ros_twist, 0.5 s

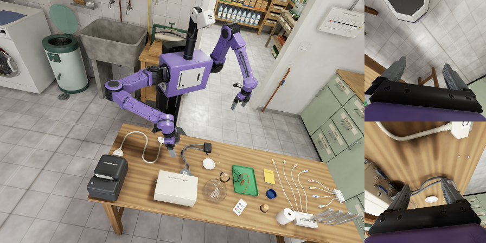R 508 -306 936, 22 26 -94, -78 63 0, 78. L 391 274 965, 0 0 -100, 0 100 0, 94. Base. Camera 980 -683 1790, -54 44 -72, 49 86 16

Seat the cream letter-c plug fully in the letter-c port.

right_twist: {linear: {x: -0.102, y: -0.010, z: -0.031}, angular: {x: 0.01, y: -0.01, z: 1.29}}
right_gripper: {position: 0.078}
left_twist: {linear: {x: 0.000, y: 0.000, z: 0.000}, angular: {x: 0.00, y: 0.00, z: 0.00}}
left_gripper: {position: 0.094}
cmd_vel: {linear: {x: 0.000, y: 0.000}, angular: {z: 0.000}}
